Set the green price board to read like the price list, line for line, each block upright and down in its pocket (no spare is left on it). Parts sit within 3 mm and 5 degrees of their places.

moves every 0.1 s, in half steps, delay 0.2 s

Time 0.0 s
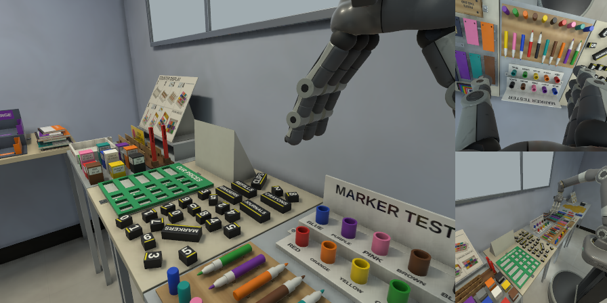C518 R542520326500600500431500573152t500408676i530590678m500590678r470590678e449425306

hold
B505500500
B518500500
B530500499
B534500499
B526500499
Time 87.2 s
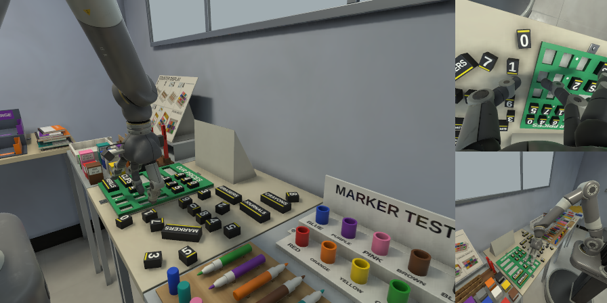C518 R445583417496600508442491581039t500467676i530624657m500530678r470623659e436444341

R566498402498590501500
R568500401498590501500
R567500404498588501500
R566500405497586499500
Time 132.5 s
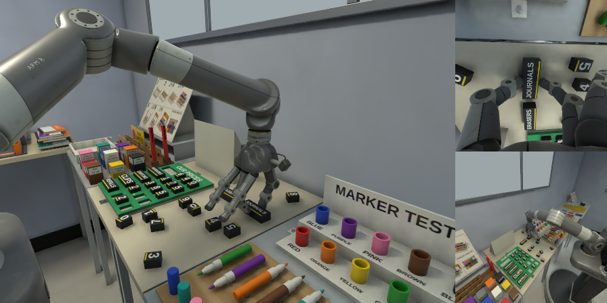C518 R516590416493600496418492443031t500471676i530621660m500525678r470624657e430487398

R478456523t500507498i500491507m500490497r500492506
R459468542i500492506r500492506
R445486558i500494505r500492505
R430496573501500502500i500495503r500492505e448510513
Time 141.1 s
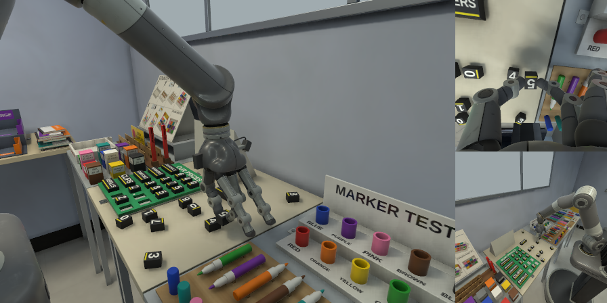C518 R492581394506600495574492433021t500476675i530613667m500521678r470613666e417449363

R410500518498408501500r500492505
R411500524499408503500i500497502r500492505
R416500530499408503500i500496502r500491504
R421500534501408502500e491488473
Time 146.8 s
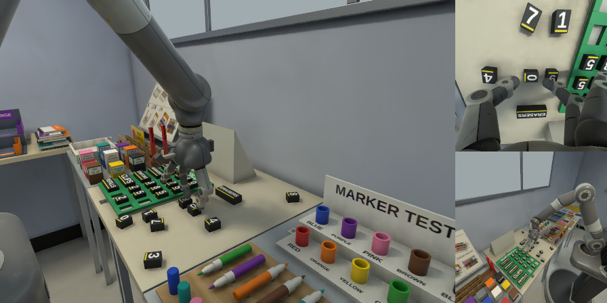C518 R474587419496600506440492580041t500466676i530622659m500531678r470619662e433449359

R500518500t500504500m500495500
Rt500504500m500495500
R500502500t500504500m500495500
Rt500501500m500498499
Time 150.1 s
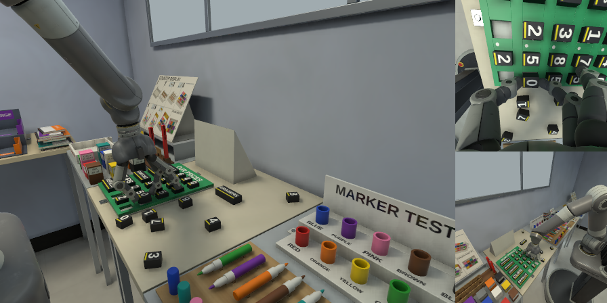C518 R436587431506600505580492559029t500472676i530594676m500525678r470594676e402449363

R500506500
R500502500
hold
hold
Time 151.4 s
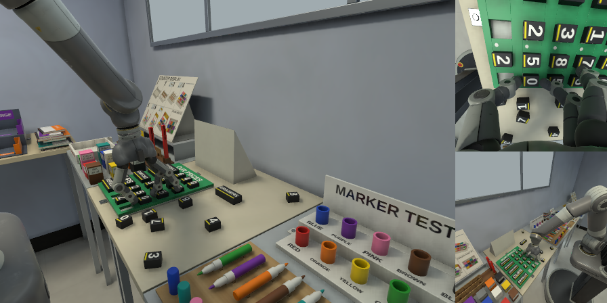C518 R436588430506600505580492559039t500467676i530596675m500530678r470596675e402449364

R540476477500502500500t500499500i500515490r500516490
R564492462500504500500i500512492r500511493
R587500450500506500500i500510493r500509493
R597500443500506500500i500507495e532496492
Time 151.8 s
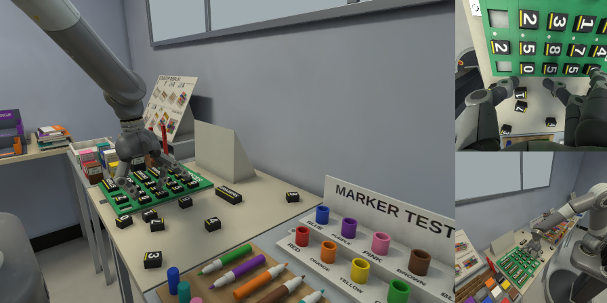C518 R444583425506600505581492558047t500464676i530617663m500534678r470617663e406446359

R600500441500506500500r500505496
R600500441499506498500i500501499
R601500443499506498500
R598500445
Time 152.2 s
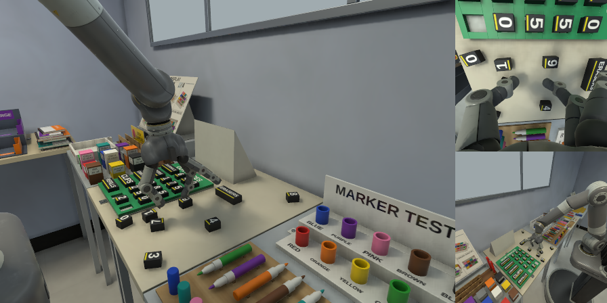C518 R466583413507600505584492554047t500464676i530624658m500534678r470625657e414445357

R583500452498504501500
R564502462
R540510477499502498500
R522516486501502497500
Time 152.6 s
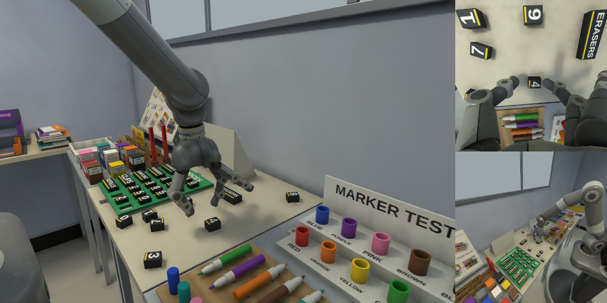C518 R485583402506600504585493552047t500464676i530624657m500534678r470625657e423446357

R511512494
hold
R498500501
hold
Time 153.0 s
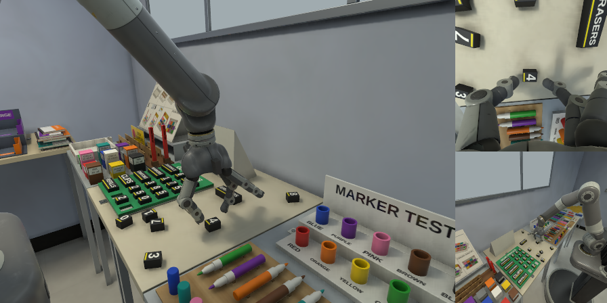C518 R488586400507600504586492551047t500464676i530624657m500534678r470625657e425447358

hold
hold
R499514498t500505500m500495500
R499528498
R502526499t500505500m500495500
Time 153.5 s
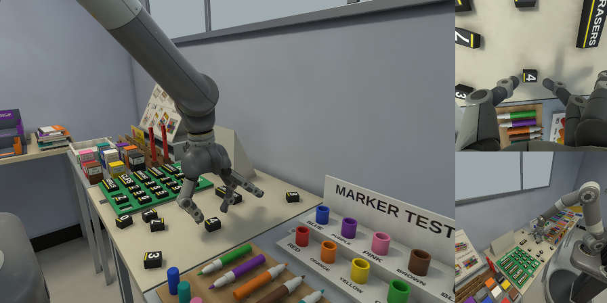C518 R488586400507600504586492551047t500464676i530624657m500534678r470625657e425448359

R500518500t500505500m500495500
Rt500505500m500495500
R500502500t500505500m500495500
Rt500505500m500495500
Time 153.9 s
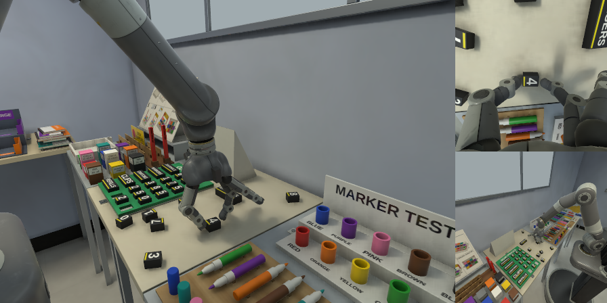C518 R488591400507600504586492551034t500470676i530624657m500527678r470625657e427449361

R500498500t500502499i500499501m500496499r500499501
R500486500t500504498i500496504m500492497r500496504
R498472501t500505498i500493506m500491497r500491508
R488458506t500506498i500491507m500490497r500491507
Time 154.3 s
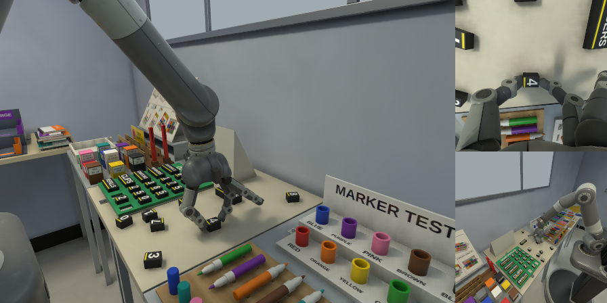C518 R488591400507600504586492551030t500472676i530624657m500526678r470625657e426449360

R473456514i500490507r500492506
R452468525i500493505r500492506
R433486535498498501500r500492505
R416496546498496501500i500501499r500492505e458498502
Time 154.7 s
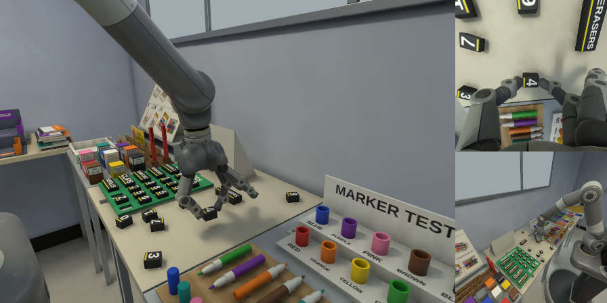C518 R484582402507600505586492551029t500472675i530609670m500525678r470614665e421445355

R404498554500496500500r500493504
R398500555500496500500r500492504
R400500554500496500500
R402500553501496502500i500505497r500493503
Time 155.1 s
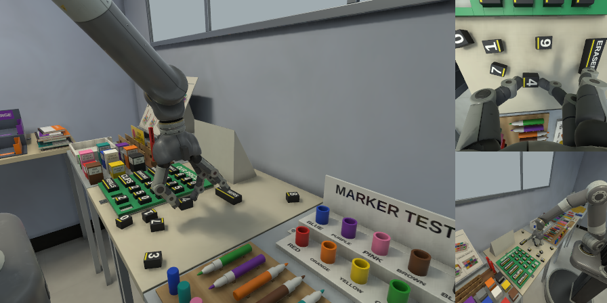C518 R464581413507600504584492553029t500472675i530603673m500525678r470605671e411445355

R400500554501496502500r500494503
R400500554500496500500
R400500554500496500500
R399500553501496502500
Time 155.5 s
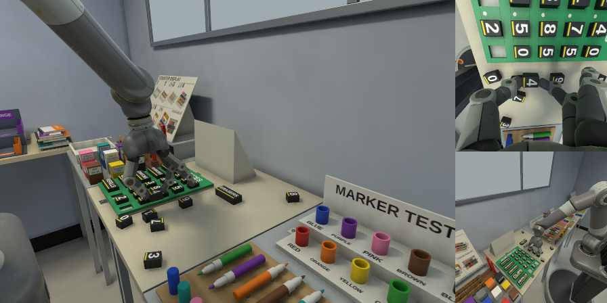C518 R442581425507600504583492555029t500472675i530607671m500525678r470597675e403446357

R402502553501496502500
R419510544501496502500e461518525
R436520533
R459524521
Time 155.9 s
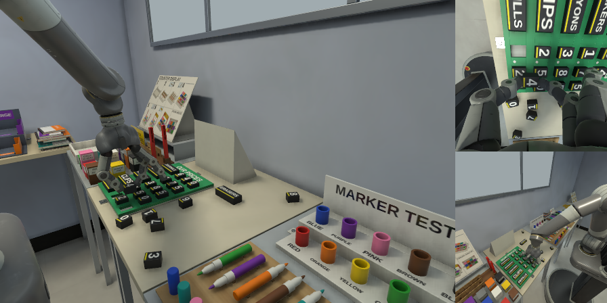C518 R420582437507600504581492558029t500472675i530608670m500525678r470595676e394449362

R479522511
R493514504
R498504501500498500500
hold
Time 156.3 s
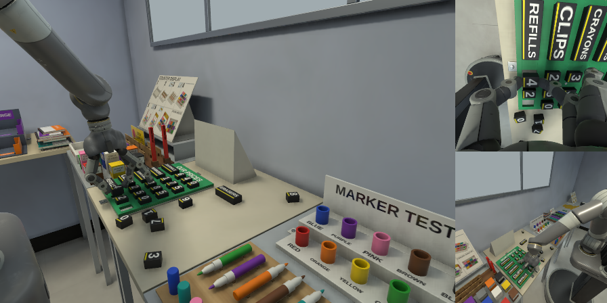C518 R412586441506600504581492558029t500472675i530608670m500525678r470595676e391452366

hold
R502502499
hold
R500504500
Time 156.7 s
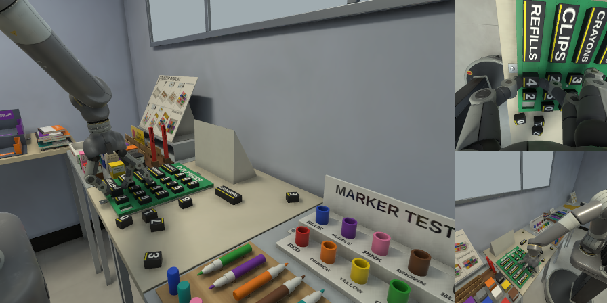C518 R412587441506600505580492559029t500472675i530608670m500525678r470595676e391452366

R500506500
R500508500
R500508500
hold
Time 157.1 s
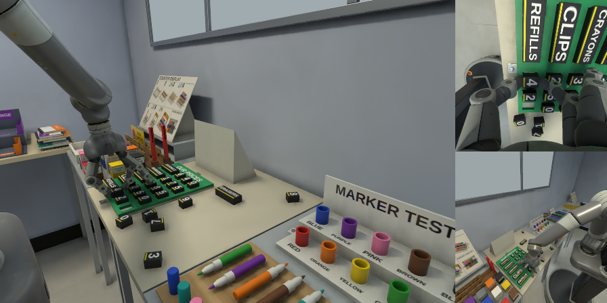C518 R412588441506600504580492559029t500472675i530608670m500525678r470595676e391453367

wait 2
R502502499t500503500m500495499
Rt500501500m500499500
R500502500t500498500m500501500
R499500498t500497500m500503500
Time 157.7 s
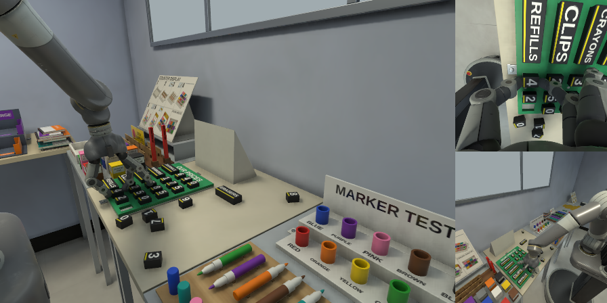C518 R412589441506600505580492559030t500472676i530608670m500525678r470595676e391453367

R499494498t500496500m500504500
R499488498t500493500i500505497m500508500r500508496
R501476493500498500500t500495500i500507495r500517491
R506466486500496500500r500523486
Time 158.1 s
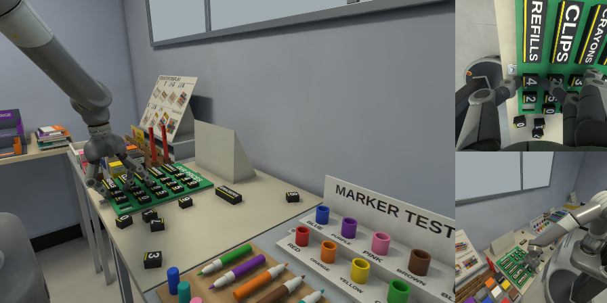C518 R412588441506600505580492559037t500468676i530608670m500528678r470595676e391453366

R518474466500492500500i500511491r500516489
R530492444500488500500i500509492r500512491
R539500428500484500500i500509492r500508493
R542500417500482500500i500509492
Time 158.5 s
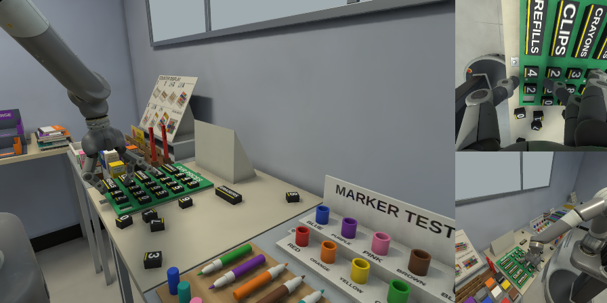C518 R414583435506600505578492563046t500464676i530616665m500534678r470617663e395447359

R545500413498482501500r500502498
R544500416498482501500i500508493r500505496
R537500429499484498500i500505496r500505496
R528502445499488498500r500503497
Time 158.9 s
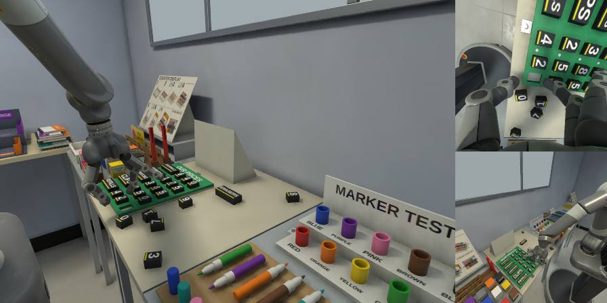C518 R424583417505600506568492573047t500464676i530621660m500534678r470621661e403441346

R518510466i500500499
R510518481497498499500r500501499
R503512494r500503497
R501504497
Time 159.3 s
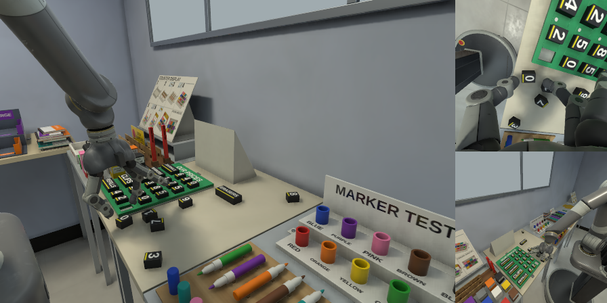C518 R429585407505600507562492578047t500464676i530624657m500534678r470622659e406440342

R499500498500500500500i500501500
R500500500i500500501
R500502500t500505500i500500501m500496500r500503498
R502514499m500495500
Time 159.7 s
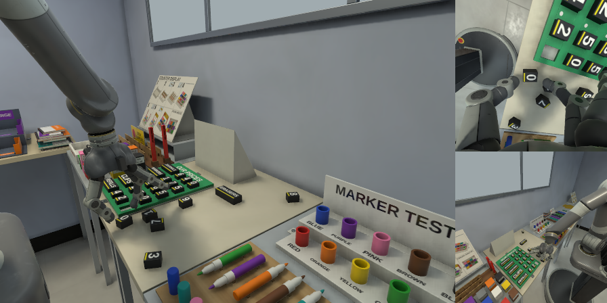C518 R429586406505600506562492578047t500464676i530626656m500534678r470622659e406440343

R501526497t500505500m500495500
R500526500t500505500m500495500
R500518500t500505500m500495500
R500508500t500505500m500495500
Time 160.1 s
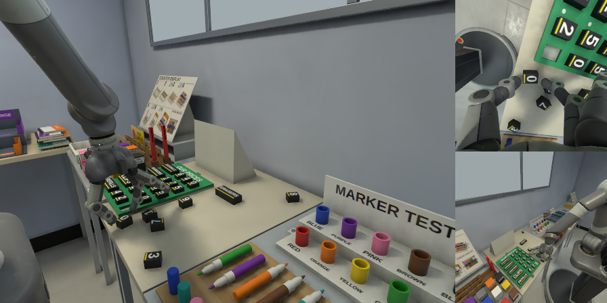C518 R429590406505600506562492578037t500469676i530623658m500529678r470624657e405441347

Rt500505500m500495500
Rt500502499m500497499r500500501
R500498500t500504498i500498501m500492497r500495504
R500486500t500505498i500493505m500490497r500493506
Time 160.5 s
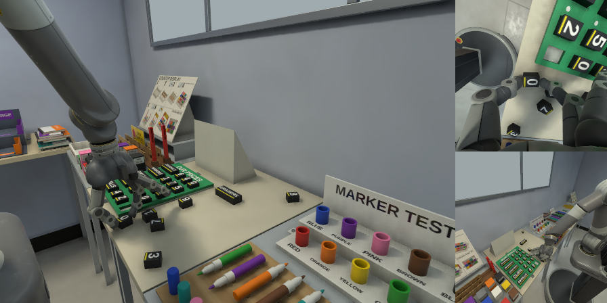C518 R429591406505600506562492578031t500472676i530623658m500526679r470625657e405442348

R501470502t500506498i500491507m500490497r500490509
R498458510500506500500i500493505r500493506
R493456522500510500500i500497502r500494504
R489470540500518500500i500499500
